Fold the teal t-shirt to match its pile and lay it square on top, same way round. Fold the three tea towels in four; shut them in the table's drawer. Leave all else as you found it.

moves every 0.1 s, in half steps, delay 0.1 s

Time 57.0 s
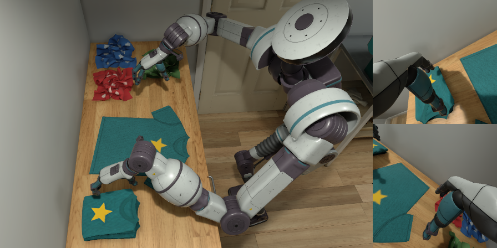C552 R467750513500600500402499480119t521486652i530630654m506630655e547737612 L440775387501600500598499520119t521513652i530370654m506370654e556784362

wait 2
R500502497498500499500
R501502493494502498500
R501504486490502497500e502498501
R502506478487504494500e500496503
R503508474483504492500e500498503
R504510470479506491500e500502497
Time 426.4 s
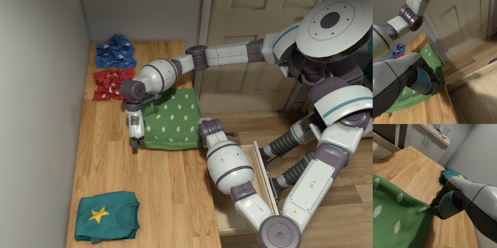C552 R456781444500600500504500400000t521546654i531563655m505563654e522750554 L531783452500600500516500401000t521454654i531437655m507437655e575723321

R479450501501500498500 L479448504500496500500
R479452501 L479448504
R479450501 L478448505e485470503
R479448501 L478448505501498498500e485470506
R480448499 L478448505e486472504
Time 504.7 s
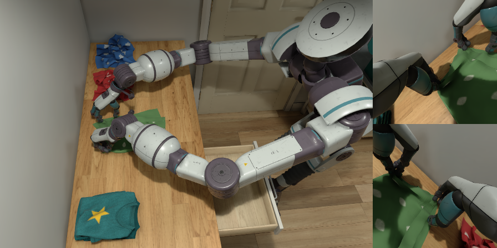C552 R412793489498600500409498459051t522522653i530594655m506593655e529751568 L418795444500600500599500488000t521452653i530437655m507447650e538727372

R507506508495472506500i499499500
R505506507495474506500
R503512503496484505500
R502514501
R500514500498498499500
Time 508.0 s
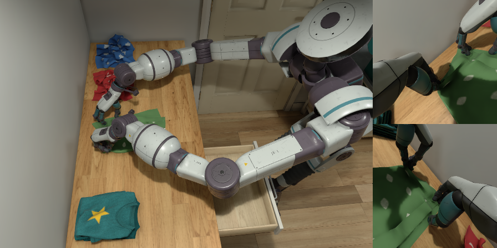C552 R414798490497600498420496440050t521523653i530593655m506593655e530751570 L419795444500600500599500488000t521452653i530437655m507447650e538727372

hold
Ri499500500
hold
R499508502
Rt501500500
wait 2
Rt500496500i500505500m500505500
Rt500491500i500509500m500509500
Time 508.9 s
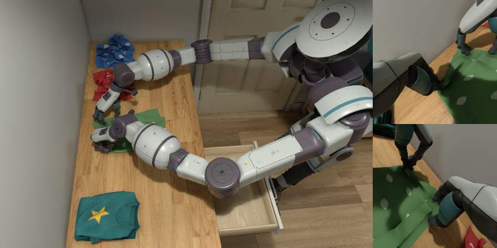C552 R413798490499600498420498440050t521522653i530593655m506593654e529751569 L419795444500600500599500488000t521452653i530437655m507447650e538727372

Rt500486500i500514499m500514500
R502508501t501482500i500516499m500517500
Rt501482500i500513499m500516500
R502510501t501485500i500503501
Rt501489499i500497501
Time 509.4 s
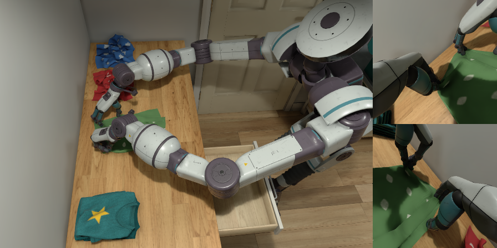C552 R413798490499600498420498440078t521511653i530610654m506608654e529751569 L419795444500600500599500488000t521452653i530437655m507447650e538727372

Rt500498500
R500508503t500516500i500491500m500496500
Rt501531499i500483500m500490500
Rt502541495i500477498m500486499
Ri500481498m500487499
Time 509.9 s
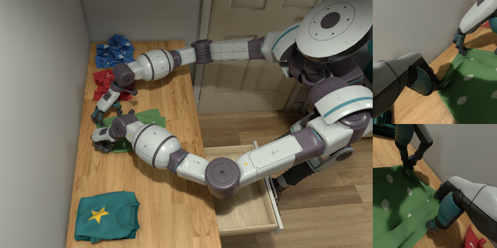C552 R413798490499600498420498440081t521508653i530606655m506613654e529751569 L419795444500600500599500488000t521452653i530437655m507447650e538727372

R498510499500502500500i500486498m500487500
R497508500t500501500i500493499m500490500
R497508500501502498500t499493503i500498501m500494501
R494508501503504500500t499492503m500497501
R494508501t499494502m500498501
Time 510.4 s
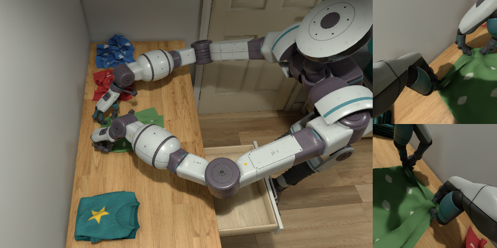C552 R413799489498600498419497441025t523542649i530584653m506592653e529751568 L419795444500600500599500488000t521452653i530437655m507447650e538727372

R493510499501504498500t499496502m500498501
R493510499
R493510499501504498500t499497501
R493510499m500499500
R493510499503504500500
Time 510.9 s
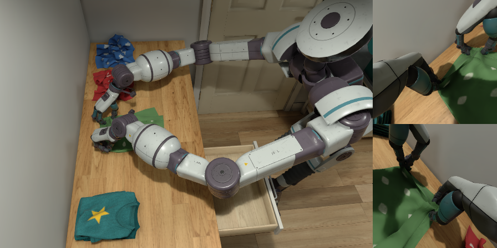C552 R411798489498600499418498443031t523535653i530584654m506588654e528751567 L419795444500600500599500488000t521452653i530437655m507447650e538727372

R493510499
R493510499500504500500
R494510501
Ri500502501m500501501
hold
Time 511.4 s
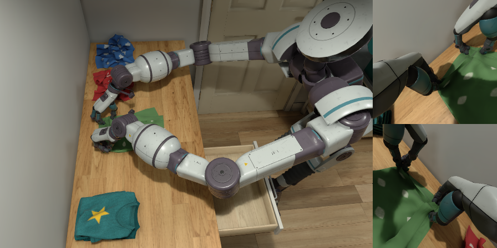C552 R410798488499600499416498446033t522532653i530583654m506587654e527751565 L419795444500600500599500488000t521452653i530437655m507447650e538727372

Rt499500500
R499508502
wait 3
R499506502500500503500
R499504502
hold
R499504502
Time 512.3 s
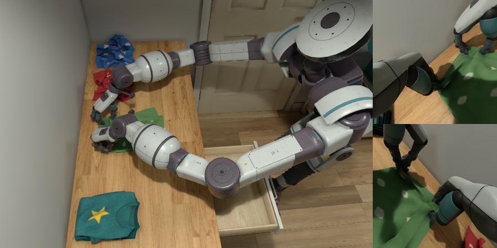C552 R410798488497600499416497446033t522532653i530584655m506588654e528751566 L419795444500600500599500488000t521452653i530437655m507447650e538727372

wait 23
Rt500498500i500502500m500502500
Rt500490501i500510501m500508501
Rt500481500i500518500m500515500
Rt500480500i500518500m500516500
Rt500483500i500515499m500513499
Rt500487499i500506499m500508499
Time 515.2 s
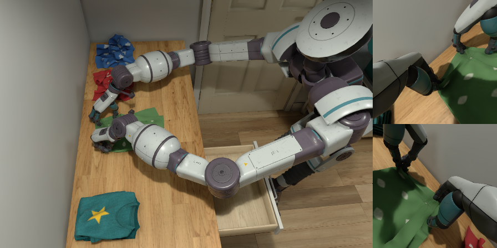C552 R410798488497600499416497446067t522515653i530603655m506603655e528751566 L419795444500600500599500488000t521452653i530437655m507447650e538727372

Rt500491500i500501500
Rm500501500
Rm500498500
Rt500506500i500496500
Rt500517500i500491500m500496500
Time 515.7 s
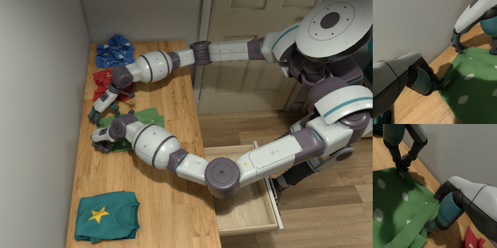C552 R410798488498600499416497446080t522506653i530606655m506607654e528751566 L419795444500600500599500488000t521452653i530437655m507447650e538727372

Rt501526499i500486499m500494500
R500502500t501523498i500487499m500493500
Rt501512499m500492500
Ri500495500m500492500
R499502502t499499500m500494500
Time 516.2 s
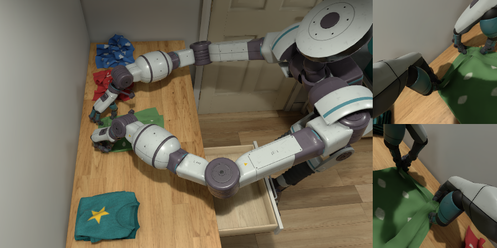C552 R410798488497600499416497446043t522531652i530590654m506598654e528751566 L418795444500600500599500488000t521452653i530437655m507447650e538727372

Rt499498500m500496500
Rm500497500
Rt499498501
Rt500498501
Rt500497501
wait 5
R500492500 L500506500
R500482500 L500512500
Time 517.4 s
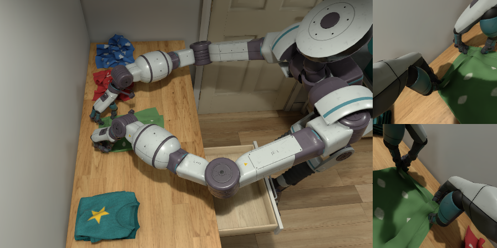C552 R410798489497600499416497446041t522529653i530588654m506592654e528751566 L419795444500600500599500488000t521452653i530437655m507447650e538727372

R500474500 L500516500
R500474500t500497501i500504501m500500501 L500514500
R500482500t500493500i500508500m500504500
Rt500491500i500510500m500507500
Rt500489500i500511500m500510500
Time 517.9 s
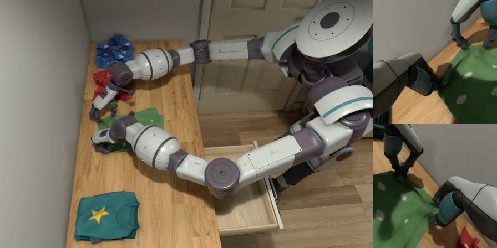C552 R410793489497600499416497446047t522524654i530592655m506593654e527750567 L419798444500600500599500488000t521452653i530437655m507447650e538729373

Rt500489500i500511500m500511500
R500500500m500507500 L500500500
Lt505466485i498524489m500502499
Lt503483493i499510495m499490502
Lt501507499i500487500m498470507
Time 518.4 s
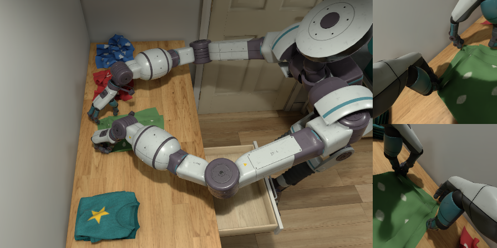C552 R410793489497600499416497446074t521511653i530606654m506605654e527750567 L419798444500600500599500488000t521452653i530437655m507447650e538729373

L500502500t500522500i499477500m499469504
Lt501528502i499477500m500474503
Lt500519501i500483499m500485499
Lt500506500i500493499m500493500
hold
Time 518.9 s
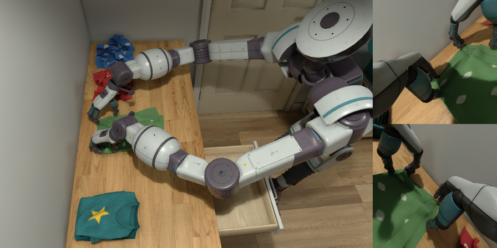C552 R410793489497600499416497446075t521510653i530606654m506605654e527750567 L419798444500600500599500489042t521474654i529412655m506412655e538729373

hold
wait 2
L497500500
L494500501
L493500502
L493500502
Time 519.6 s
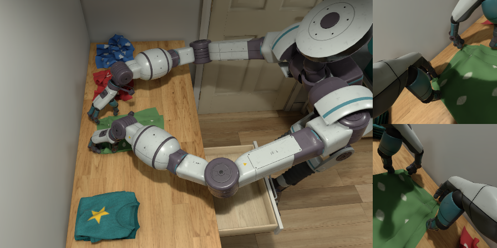C552 R410793489497600499416497446075t521510653i530606654m506605654e527750567 L418798444500600500599500489045t521474653i530409654m506409655e538729373

L492500501
L493500499
L494500501
L494500501
L494500501
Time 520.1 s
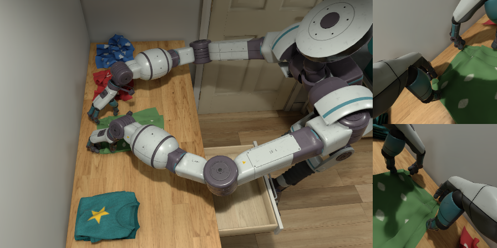C552 R410793489497600499416497446075t521510653i530606654m506605654e527750567 L416798444500600500599500488045t521474653i530409654m506409655e537729375

L493502499
L493502499
L493500502
L493500502
L493500502
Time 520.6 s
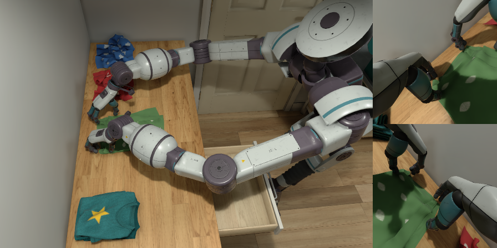C552 R410793489497600499416497446075t521510653i530606654m506605654e527750567 L415798444500600500599500489045t521474653i530409654m506409655e537729377

L494500501
L494500501
hold
hold
hold
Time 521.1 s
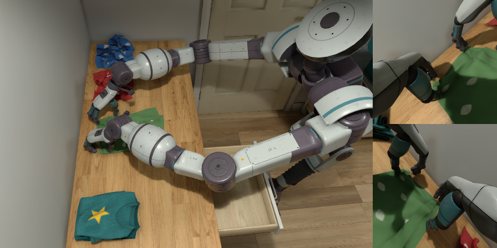C552 R410793489497600499416497446075t521510653i530606654m506605654e527750567 L413798445500600500599500488045t521474653i530409654m506409655e536729379

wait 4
R504486501t500504500i500497500m500498500 L501482498t500503500i500498500m500498500
R510470500t500508500i500493500m500494500 L501464498t500506500i500494500m500494500
R512460502t500511500i500490500m500491500 L500452500t500509500i500491500m500491500
R513464500t500511500i500489500m500489500 L505456504t500511500i500490500m500490500
R507476498499500502500t500499500i500499500m500501500 L519470508500502500500t500511500i500489500m500489500e503482480
